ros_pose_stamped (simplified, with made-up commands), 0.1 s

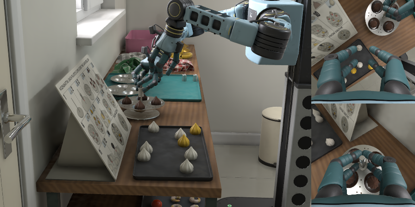R 544 136 117, 42 60 -68, 82 -58 0, 0, tips 18 -9 128, 19 5 126, -19 15 130, -19 -16 131. L 459 310 221, 28 -19 -94, -58 -82 -1, 26, tips 19 21 131, 19 -21 131, -19 -21 131, -19 21 131. Base. Camera 407 1781 564, 4 -95 -30, -100 -5 1
right_pose: {position: {x: 0.5441, y: 0.1365, z: 0.1169}, orientation: {x: -0.814, y: -0.422, z: -0.354, w: 0.184}}
right_gripper: {position: 0.0000}
right_thumb: {thumb_x: 0.0185, thumb_y: -0.0089, thumb_z: 0.1279}
right_index: {index_x: 0.0186, index_y: 0.0048, index_z: 0.1264}
right_middle: {middle_x: -0.0186, middle_y: 0.0154, middle_z: 0.1304}
right_ring: {ring_x: -0.0186, ring_y: -0.0161, ring_z: 0.1307}
left_pose: {position: {x: 0.4590, y: 0.3095, z: 0.2205}, orientation: {x: 0.938, y: -0.300, z: 0.166, w: 0.049}}
left_gripper: {position: 0.0259}
left_thumb: {thumb_x: 0.0186, thumb_y: 0.0210, thumb_z: 0.1308}
left_index: {index_x: 0.0186, index_y: -0.0211, index_z: 0.1307}
left_middle: {middle_x: -0.0186, middle_y: -0.0206, middle_z: 0.1309}
left_ring: {ring_x: -0.0186, ring_y: 0.0207, ring_z: 0.1309}
base: {forward: 0.0000, left: 0.0000, turn_left: 0.000}

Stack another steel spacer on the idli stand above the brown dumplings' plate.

right_pose: {position: {x: 0.5437, y: 0.1357, z: 0.0933}, orientation: {x: -0.814, y: -0.422, z: -0.355, w: 0.184}}
right_thumb: {thumb_x: 0.0184, thumb_y: -0.0073, thumb_z: 0.1268}
right_index: {index_x: 0.0186, index_y: 0.0020, index_z: 0.1249}
right_middle: {middle_x: -0.0186, middle_y: 0.0010, middle_z: 0.1243}
right_ring: {ring_x: -0.0186, ring_y: -0.0014, ring_z: 0.1243}
left_pose: {position: {x: 0.4594, y: 0.3096, z: 0.2204}, orientation: {x: 0.938, y: -0.300, z: 0.166, w: 0.049}}
left_gripper: {position: 0.0262}
left_thumb: {thumb_x: 0.0186, thumb_y: 0.0212, thumb_z: 0.1308}
left_index: {index_x: 0.0186, index_y: -0.0204, index_z: 0.1310}
left_middle: {middle_x: -0.0186, middle_y: -0.0210, middle_z: 0.1310}
left_ring: {ring_x: -0.0186, ring_y: 0.0206, ring_z: 0.1309}
base: {forward: 0.0000, left: 0.0001, turn_left: 0.000}
